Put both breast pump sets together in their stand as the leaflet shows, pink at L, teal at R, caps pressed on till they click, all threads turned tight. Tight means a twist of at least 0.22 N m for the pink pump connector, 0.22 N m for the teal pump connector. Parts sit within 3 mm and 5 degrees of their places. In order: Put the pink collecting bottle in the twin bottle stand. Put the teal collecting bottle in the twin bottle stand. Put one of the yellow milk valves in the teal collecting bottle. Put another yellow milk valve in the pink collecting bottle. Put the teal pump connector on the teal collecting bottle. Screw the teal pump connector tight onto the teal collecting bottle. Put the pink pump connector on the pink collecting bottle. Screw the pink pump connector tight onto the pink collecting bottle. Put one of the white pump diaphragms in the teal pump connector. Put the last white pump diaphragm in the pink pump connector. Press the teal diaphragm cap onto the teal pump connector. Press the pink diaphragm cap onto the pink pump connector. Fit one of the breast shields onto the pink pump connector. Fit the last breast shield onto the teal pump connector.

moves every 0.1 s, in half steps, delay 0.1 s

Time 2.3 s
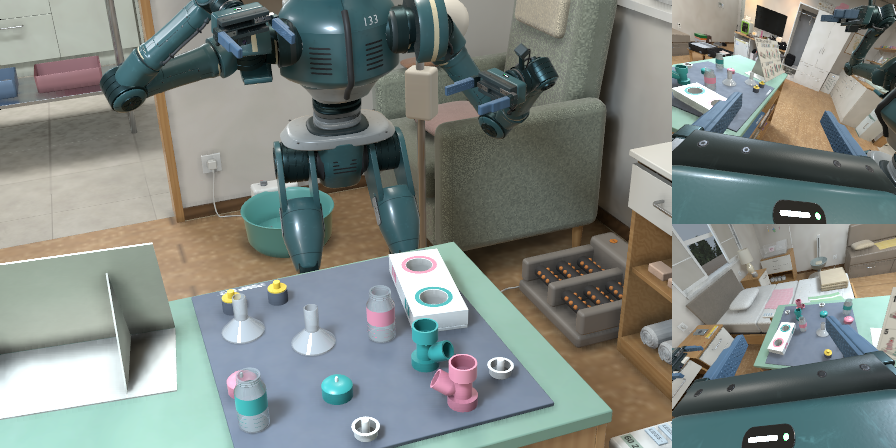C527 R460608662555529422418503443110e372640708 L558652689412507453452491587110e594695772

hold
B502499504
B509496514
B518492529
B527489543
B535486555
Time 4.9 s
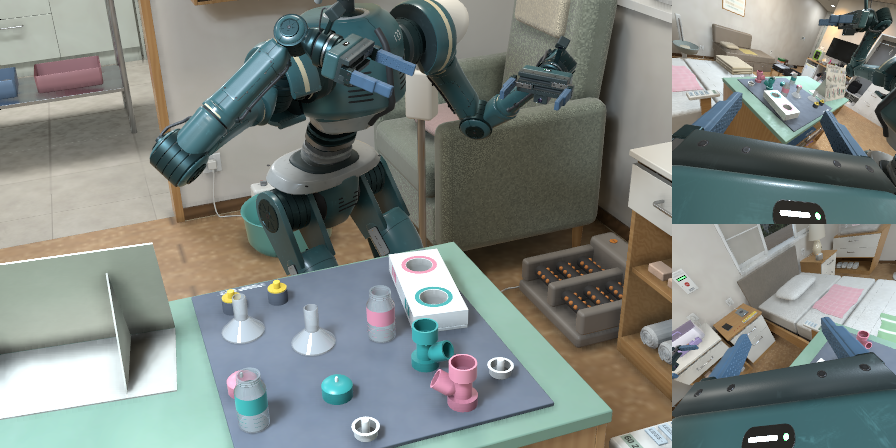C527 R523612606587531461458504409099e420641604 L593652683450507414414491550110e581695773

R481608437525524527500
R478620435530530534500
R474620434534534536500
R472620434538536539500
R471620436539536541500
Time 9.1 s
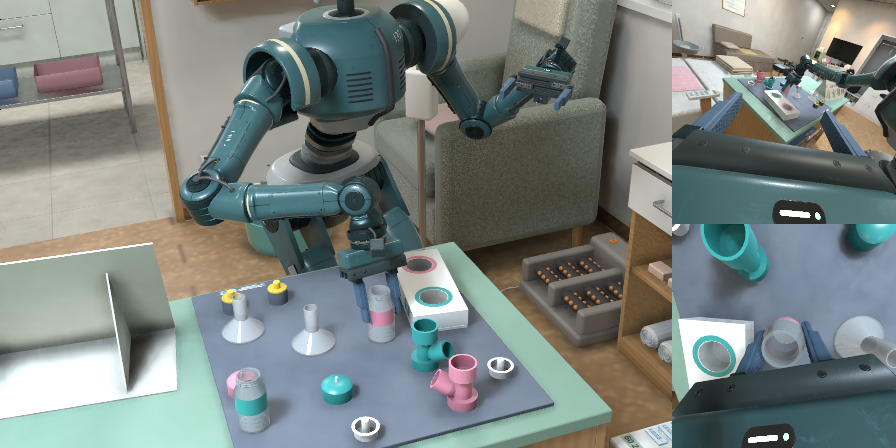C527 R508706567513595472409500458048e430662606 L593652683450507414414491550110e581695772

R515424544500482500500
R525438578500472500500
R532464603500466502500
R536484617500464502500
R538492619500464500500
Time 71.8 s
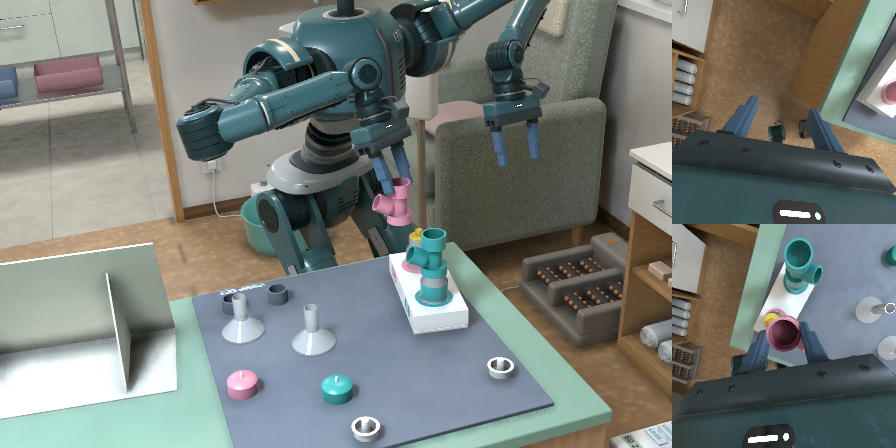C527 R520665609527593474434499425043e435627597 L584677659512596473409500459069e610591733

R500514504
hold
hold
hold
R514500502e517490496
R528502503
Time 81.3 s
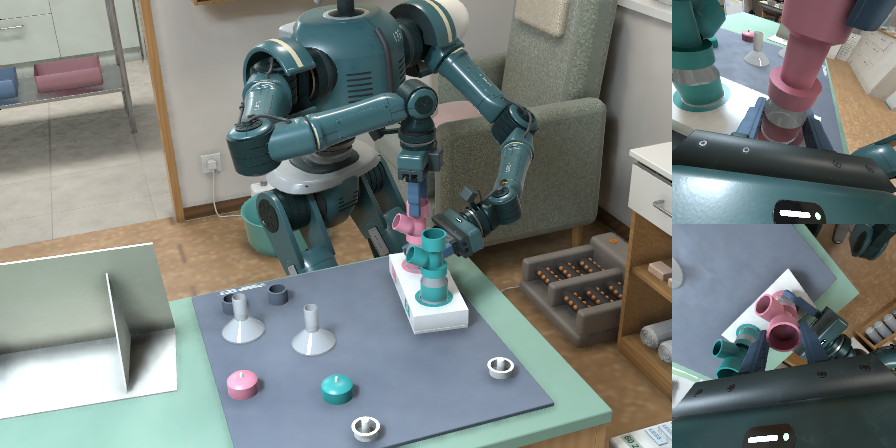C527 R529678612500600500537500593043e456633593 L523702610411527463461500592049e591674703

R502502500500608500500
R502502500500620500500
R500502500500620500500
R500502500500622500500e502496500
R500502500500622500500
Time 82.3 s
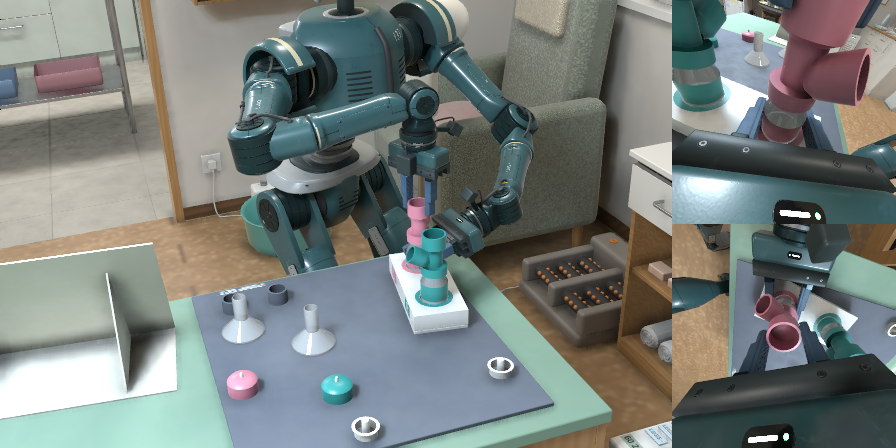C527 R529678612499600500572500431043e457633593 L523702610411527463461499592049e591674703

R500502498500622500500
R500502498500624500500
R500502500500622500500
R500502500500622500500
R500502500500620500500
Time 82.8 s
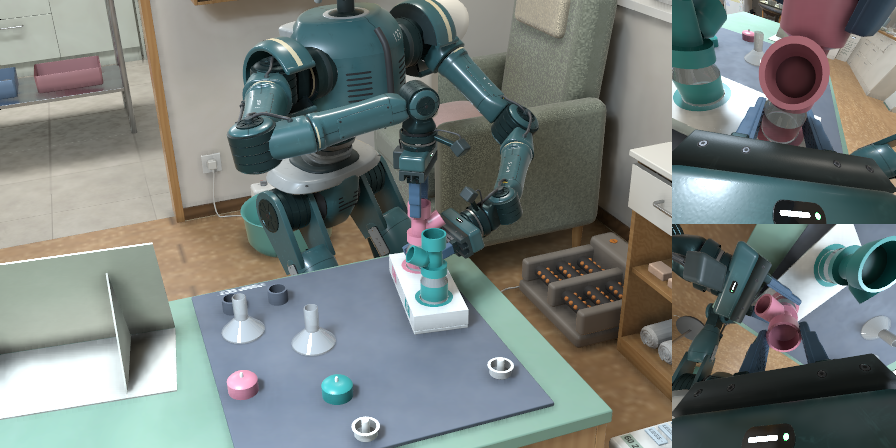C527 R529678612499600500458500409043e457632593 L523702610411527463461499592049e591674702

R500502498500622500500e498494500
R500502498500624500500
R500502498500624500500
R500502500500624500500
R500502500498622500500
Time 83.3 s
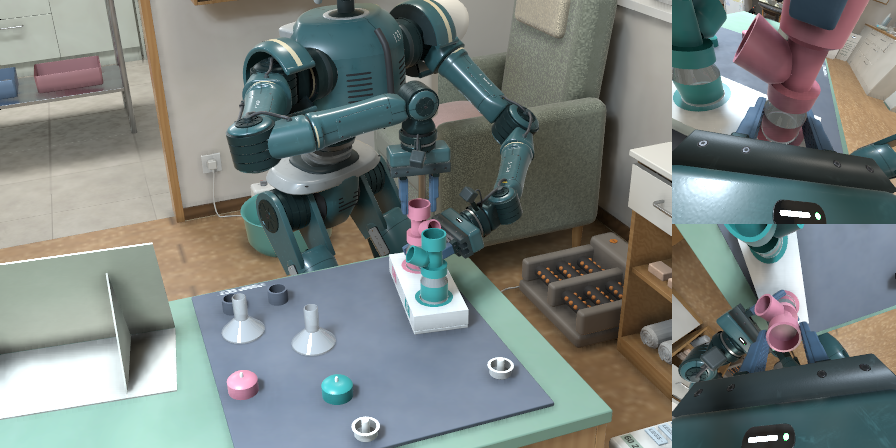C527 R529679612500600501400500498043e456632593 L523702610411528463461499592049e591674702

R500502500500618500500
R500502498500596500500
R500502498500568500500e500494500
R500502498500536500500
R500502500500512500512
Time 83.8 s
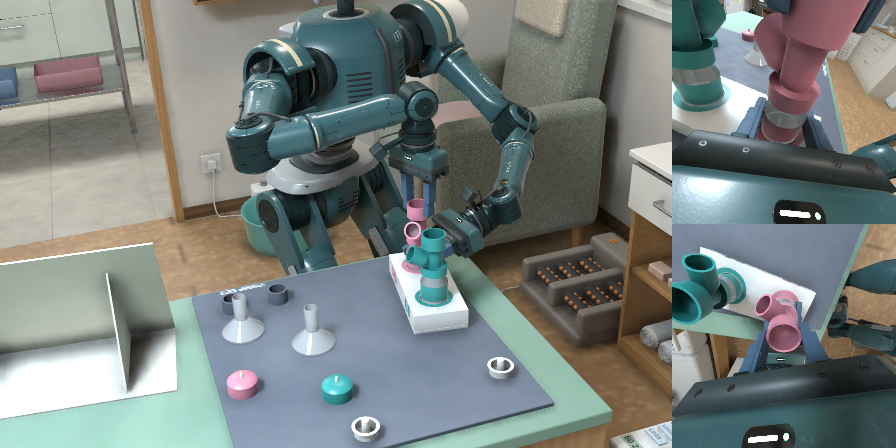C527 R529679612500600501438500578043e456632593 L523702610411528463461499592049e591674702

hold
R500500500
R500498500500500500500
R500498500500498500500
R500498500500480500500
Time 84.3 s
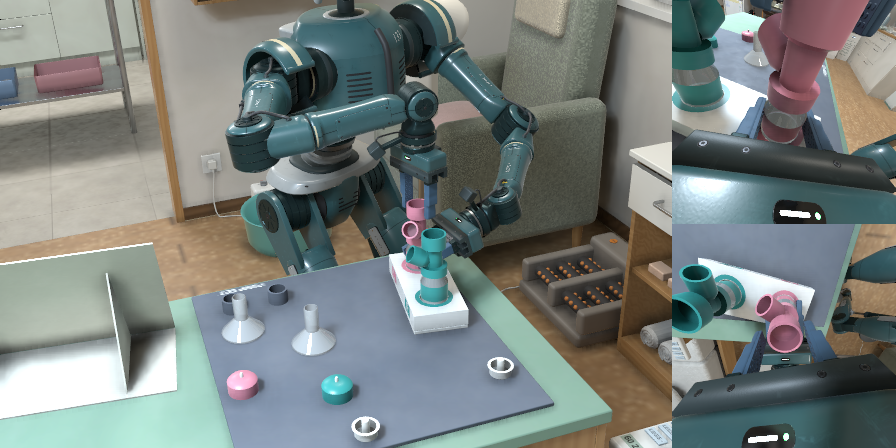C527 R529679612500600501442499582055e456631593 L523702610411527463461500592049e591674703

R500496500500458500500
R500496500500426500500
R502498500500402500500
R502500500500390500500
R500500500500386500500
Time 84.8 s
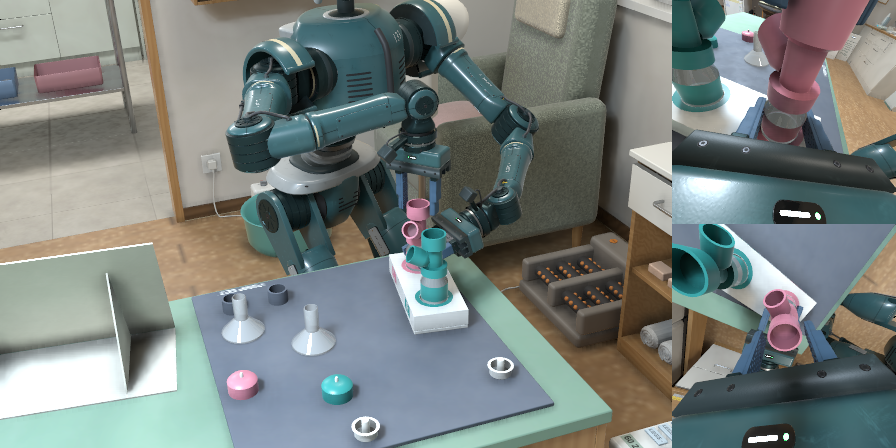C527 R529678612500600500410500544055e456632593 L523702610411527463461500592049e591674703

R500500500500386498500e496494500
R500500500500386498500
R500500500500386500500
R500500500500388500500
R500500500502388500500
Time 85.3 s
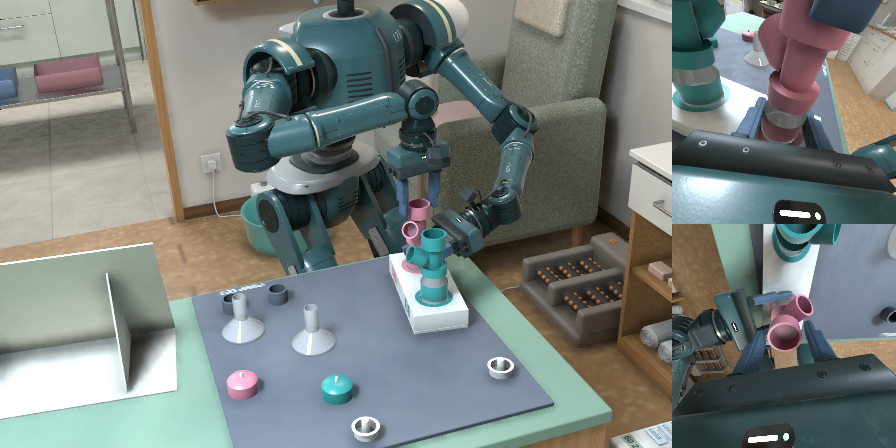C527 R529678612500600500411500453055e457632593 L523702610411527463461500592049e591674703

R500500500500386500500
R502500500500388500500
R500500500500386500500e502498500
R500500500502386500500
R500500500502386498500
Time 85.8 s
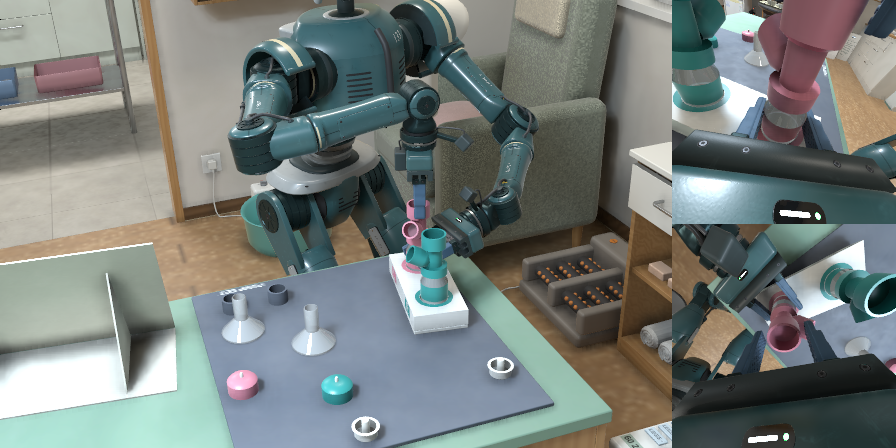C527 R529678612499600500505500400055e457632593 L523702610411527463461500592049e591674703

R500500500500388498500
R500500500500386500500
R500500500500386500500e502498500
R500500500500386500500
R498500500500386500500
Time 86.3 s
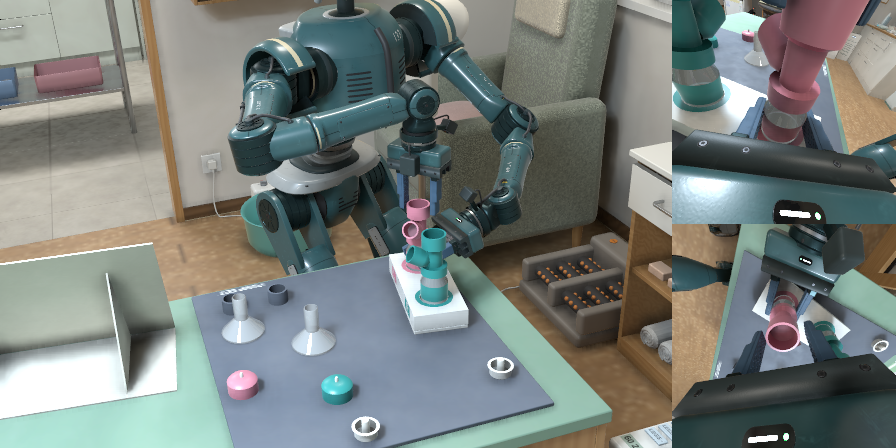C527 R529678612500600500589500454055e457633593 L523702610411527463461500592049e591674703

R498502500500392500500
R500504500500414500500
R500506500500440500477
R500504500500468500500
hold
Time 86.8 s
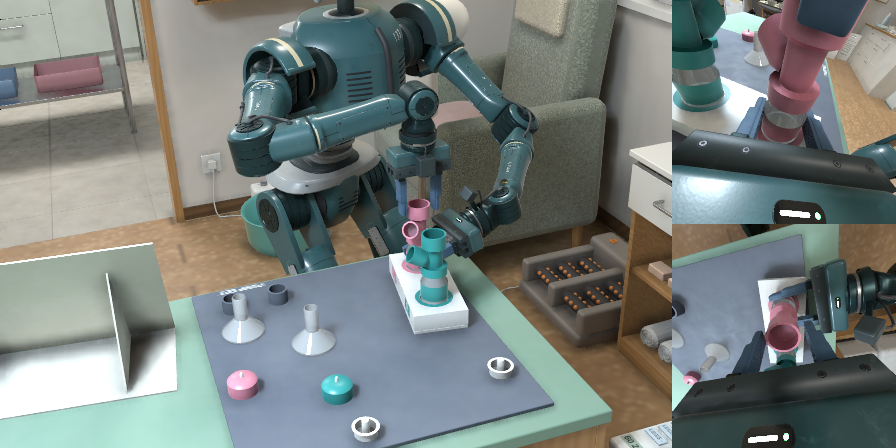C527 R529679612500600500593500536053e457634593 L523702610411528462461500592049e591674703

hold
hold
hold
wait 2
R500500500500524500500e502494500
R502500500500550500500
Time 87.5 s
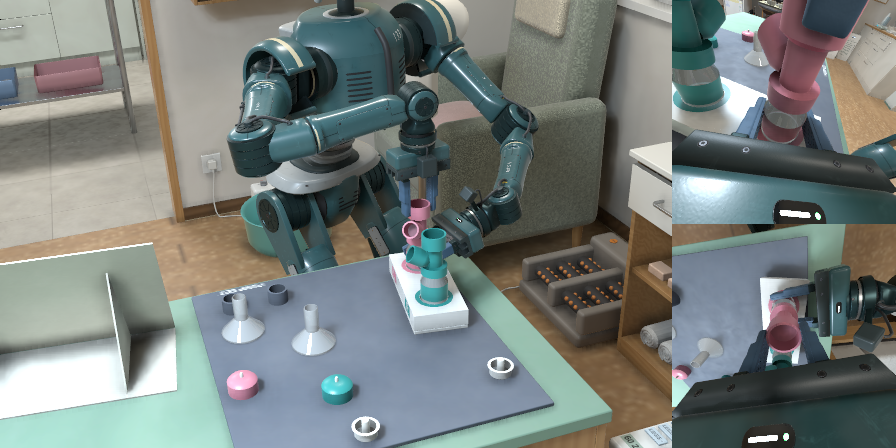C527 R529679612500600500592500540043e457634593 L523702610411527463461500592049e591674703

R502500500500582500500
R502500500500606500500
R500500500500620500500
R500500500500622498500e496492500
R500500500500622498500
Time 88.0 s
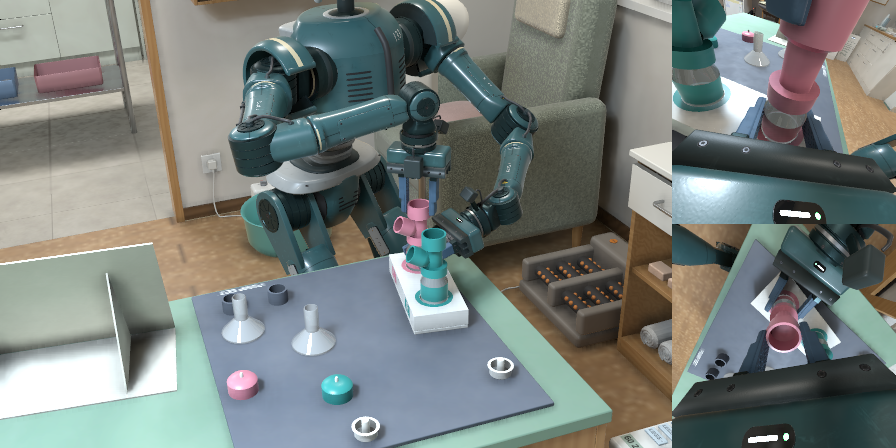C527 R529679612499600500589501454043e457633593 L523702610411527463461499592049e591674703

R502500500500622500500
R502500500500622500500
R502500500500620500500
R500500500498622500500
R500500498498620500500
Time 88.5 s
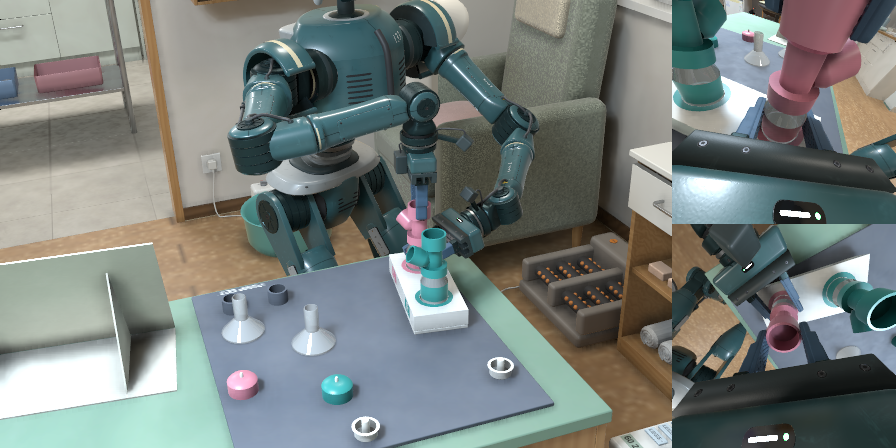C527 R529679612499600500498500400043e457633593 L523702610411527463461499592049e591675703

R500500498498624500500
R500500498500622500500
R500500498498622500500e494492499
R500500500498622500500
R500500500498622500500
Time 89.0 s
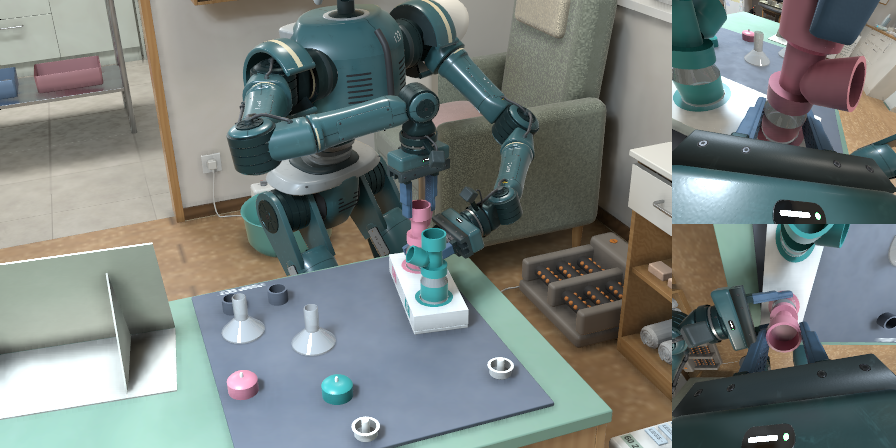C527 R529679612499600501409500458043e457633593 L523702610411527463461499592049e591674702

R500500498500622500500
R500500498500622500500
R500500498498618500500
R500500500498596500500
R500500500500568500500
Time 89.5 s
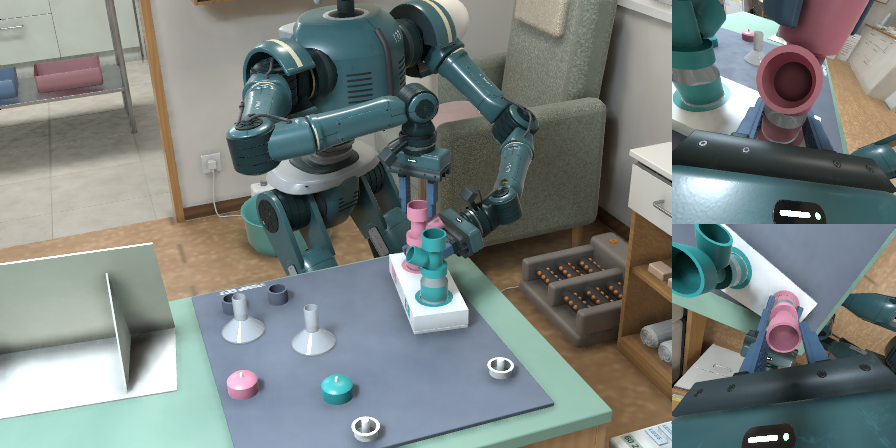C527 R529680612500600501420500560043e456633593 L523702610411528463461499592049e591674702

R500500498500538500500
hold
hold
hold
L502500500498498500515
hold
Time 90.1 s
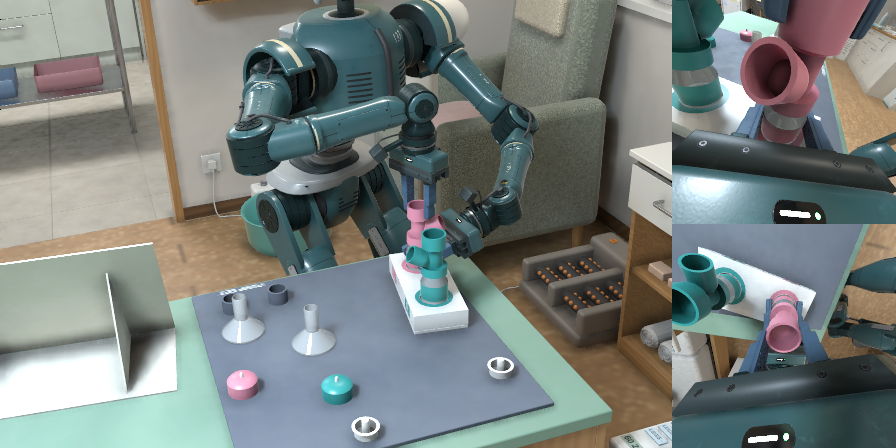C527 R529680612500600501435499576043e456633593 L522702610411528464462499593049e591674702

hold
hold
R500500500500488500500 L500500498500498500500
R500500500500466500500
R500500500500438500500 L500500500
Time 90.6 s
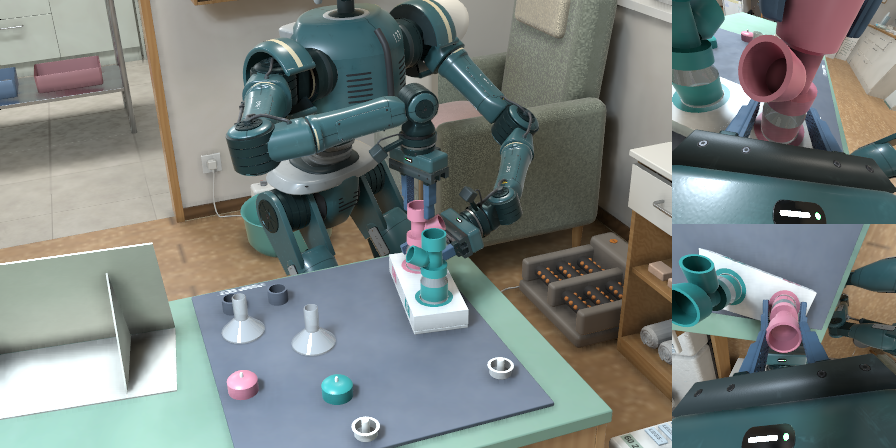C527 R529680612500600501434500575043e456633593 L523702610411527463461500592064e591674702

R500500500500408500500e502496500
R500500500500388500500
R502500500500382498500
R500500500500382498500
R500500500500382498500
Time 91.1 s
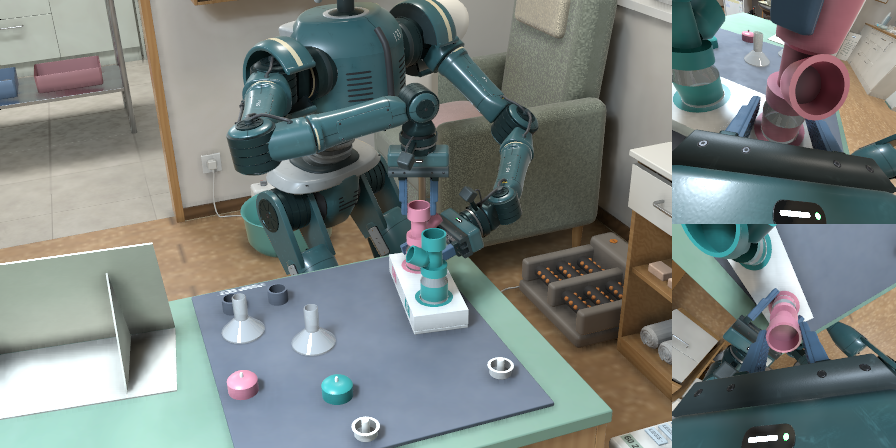C527 R529680612500600501400500501043e456633593 L523702610411527463461500592064e591674703

R500500500500382500500e502498500
R502500500500380500500
R502500500500380498500
R500500500500380498500
R500500502500380498500
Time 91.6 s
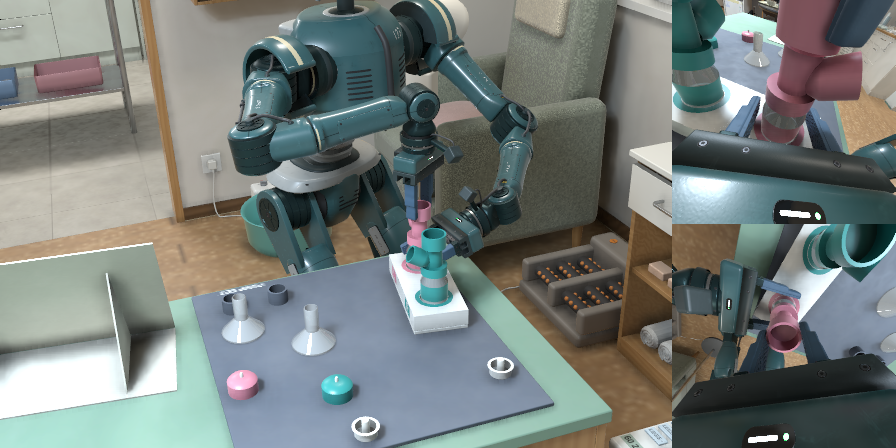C527 R529680612499600500453500412043e457633593 L523702610411527463461500592064e590674703

R500500502500380500500e500496498
R500500502502380500500 Le508500499
R500500500502382500500
R500500500502396500500
R500500500500422500500
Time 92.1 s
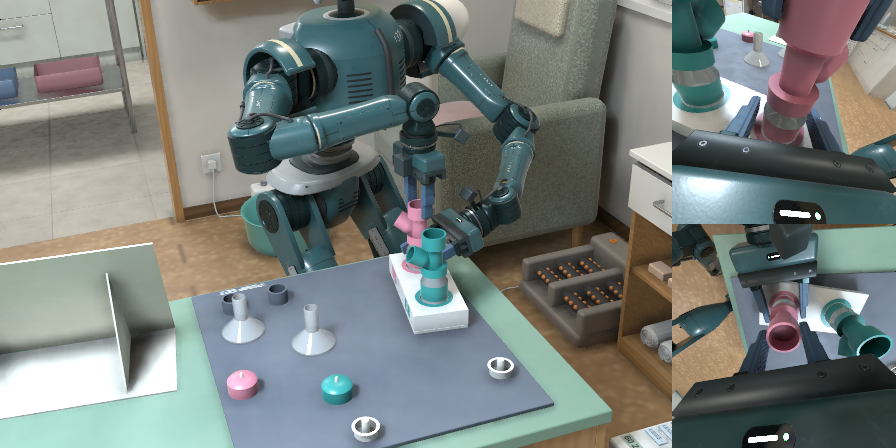C527 R529680612499600500557500418043e457632593 L523702610411527463461500592064e592673702

R500500500500450500500
hold
hold
R500500500502500500500
hold
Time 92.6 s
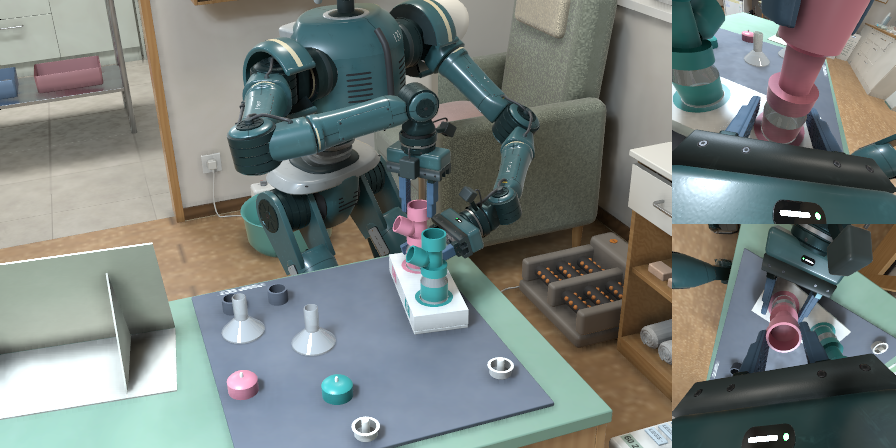C527 R529680612500600500584500446043e457633593 L523702610411527463461500592064e591674702

R500500500500500500500
hold
R500500500500500500515 L500500500500500500503
hold
hold
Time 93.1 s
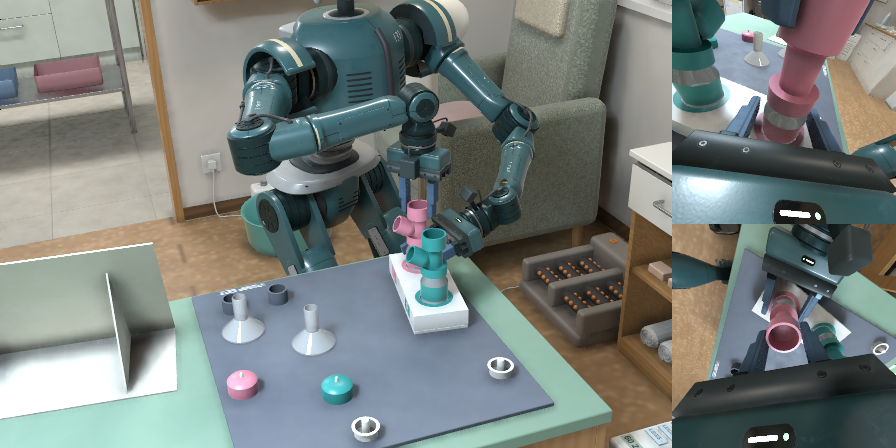C527 R529680612499600500584500447048e457633593 L523702610411527463461500592066e591674702

hold
hold
hold
R498482500500502500500 L517494508
R497462492500506498476 L538486517502498500500
R490450463502516496500 L567470532508490497500
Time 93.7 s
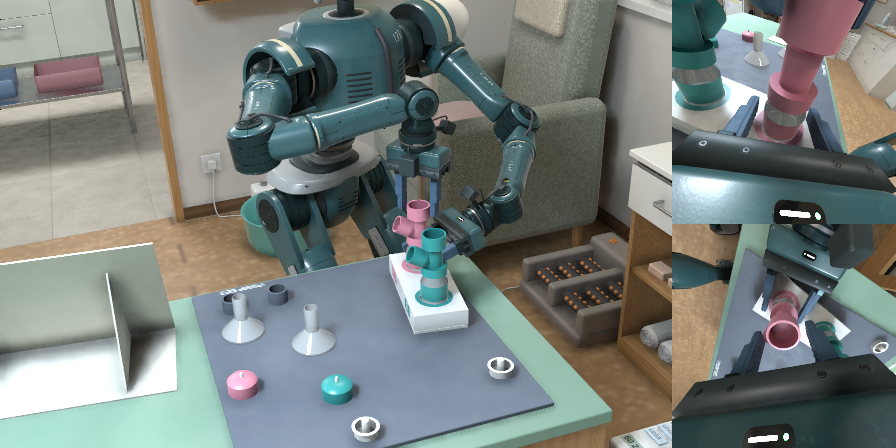C527 R528677612500600500584500446058e457632593 L525702611412528462461500592067e592673703

R480450429504528497500 L583458546515478494537
R473468408507538495500 L589452551526462489500
R472488402507542495500 L580450552534450486500
R473500410507540495500 L567454546536450488500
R481500427505534495500 L550464538529458491500
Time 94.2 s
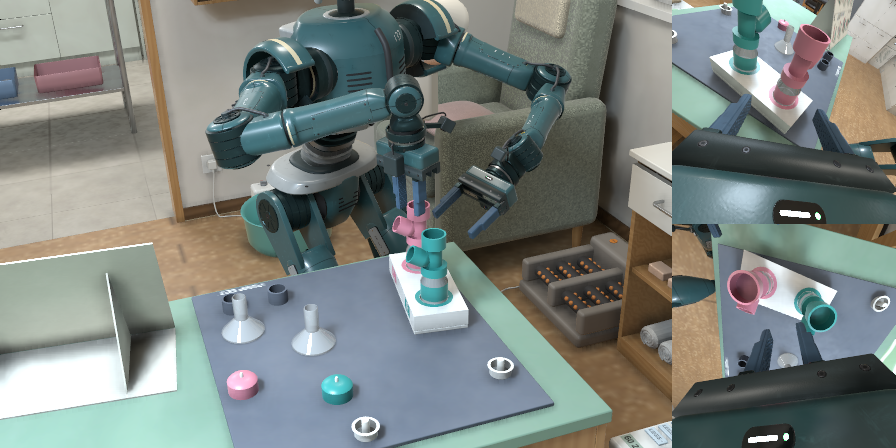C527 R523669591504600505564501423034e448630594 L546690623429545445434487574091e613656720

R485500440503532494500 L541472529527462491500
R487500444501530494500 L537474527525464491500e499338492
R484500446501530494500 L537474527525466493500e479334489
R486500448503530494500 L537478529525466493500e467354492
R488500448503530494500 L537480529525466491500e471398505
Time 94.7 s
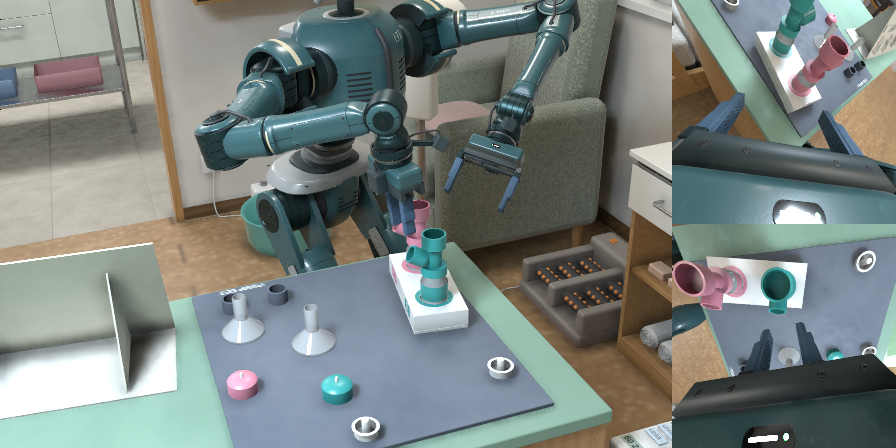C527 R519669576511599505542500409034e443630595 L556684631451562438414479547104e617616723

R488500448501530494500 L537478527525466491500
R488502450501530494500 L537480527523466493500
R486500446501532494500 L537478529523466493500
R480500419499550490500 L557464547536450488500e490460533
R473500388500570486500 L578448568548434484500
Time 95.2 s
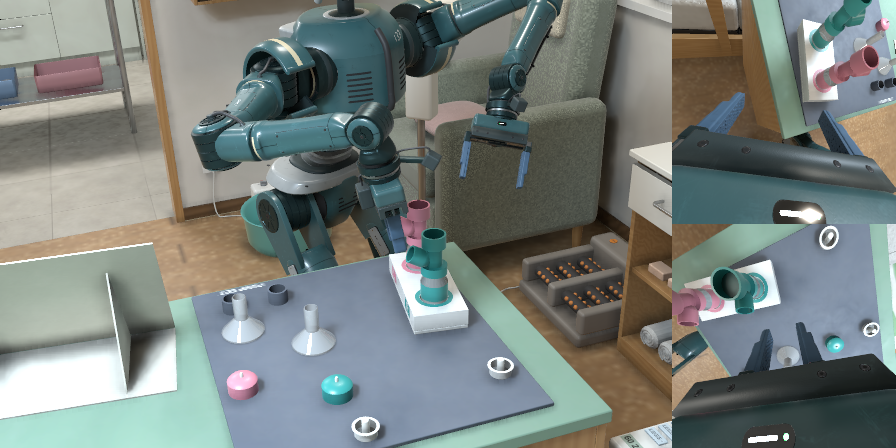C527 R516669562517598503515501401034e442631595 L566679639476578442403480513104e612598727

R467500371498580484500 L583442577546434483500
R468500367494580483500 L576444572538446484500
R466500363492580485500 L560456558527464489500
R464502363490578487500 L538470539517480496500
R465520371489574489500 L520486519508490499500
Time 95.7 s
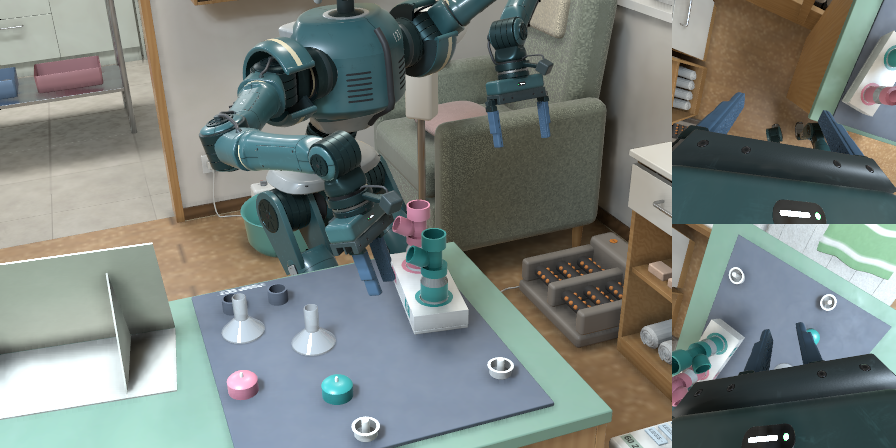C527 R507669526527595482442501418034e445631594 L586664657512595471409499459104e607585738

R468544383489570493500
R476580417489562495500
R484610450486558496500 L500500500
R489624474488548499500
R495620489490538499500
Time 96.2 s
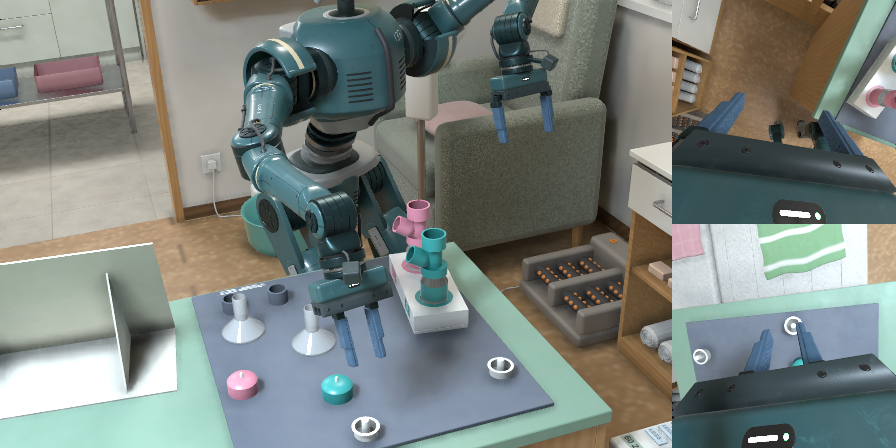C527 R500688503516590459407500464034e458636593 L588663659513595473410500456104e607585739

R500594496494524499500
R502564500496510500500
R500532500
hold
hold
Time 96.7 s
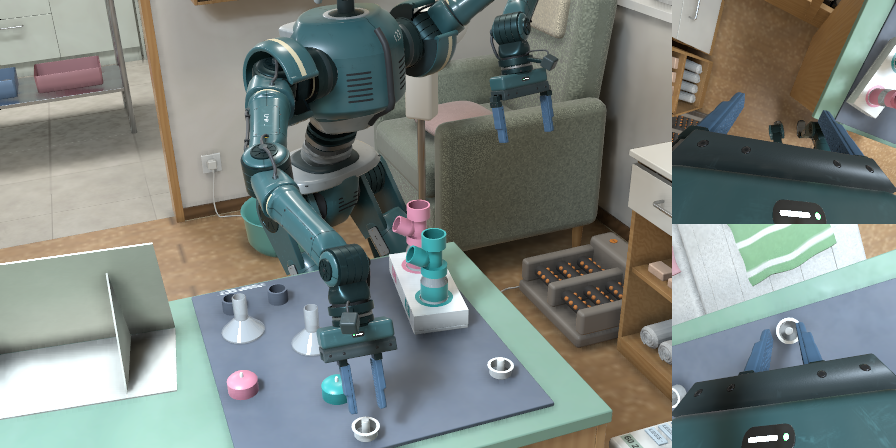C527 R499706502511588454403500477034e461645594 L588663659513595473410500456104e607585739

hold
hold
R496512500500500500491
R492524497
R494530497
R498524500
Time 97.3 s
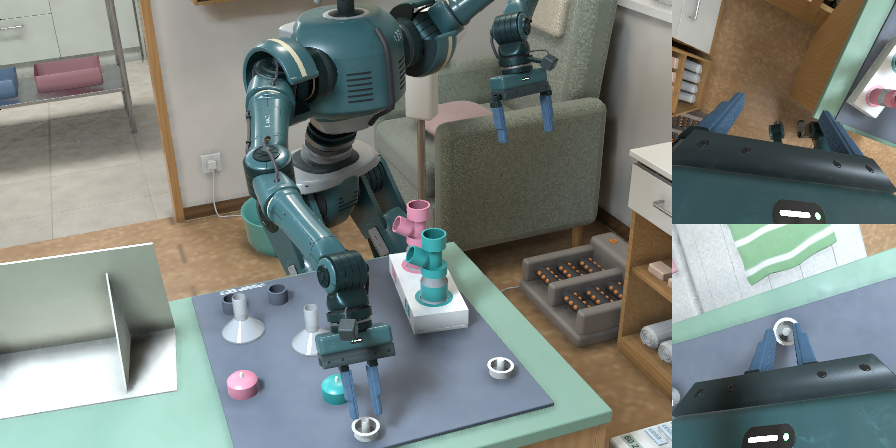C527 R499709502511588454403500477025e462646594 L588663659513595473410500456104e607585739

R500514500
hold
hold
hold
R500500500500502500475
hold
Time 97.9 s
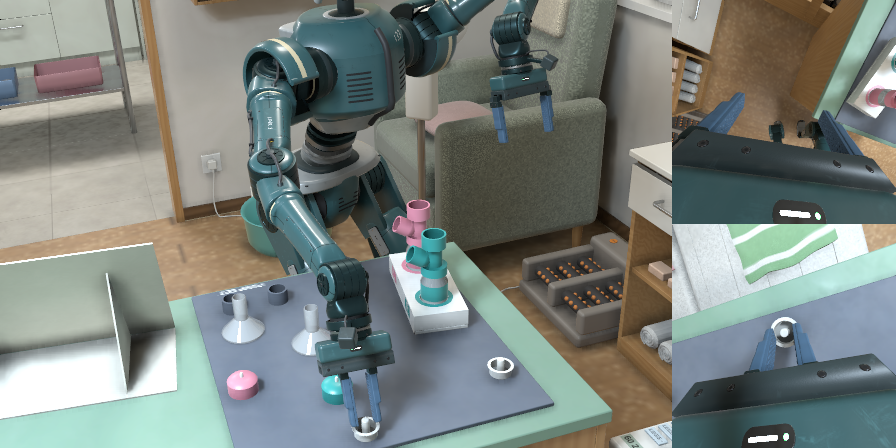C527 R498712502511588454403500477025e463648595 L588663659513595473410500456104e607585739

hold
hold
hold
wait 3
R500482502500498500500
R503464506
